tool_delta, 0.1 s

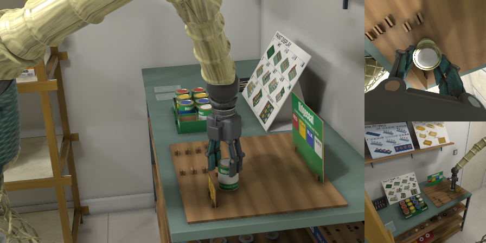R 84 641 1258, 0 100 0, 78 -1 -62, 56. Base. Camera 1574, -2 37 93, 100 5 0

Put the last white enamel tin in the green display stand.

R501501484500500500487 B500500500
